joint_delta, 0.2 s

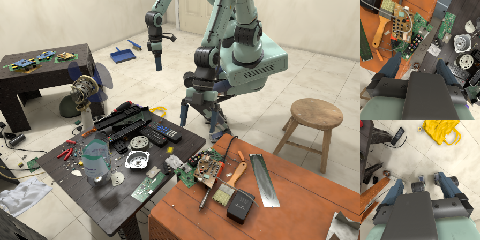R joints -44 39 -13 92 -21 51 45, 358 62 560, 0 0 -100, 0 -100 0, 94. L joints 48 10 -4 103 -14 17 19, 240 620 583, 20 40 -89, 87 -49 -2, 94. Torso joints 9. Camera 333 1212 1091, -5 -78 -63, -99 10 -5

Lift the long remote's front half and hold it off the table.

R500499500500500501500500 L434507532499382526608500 T499
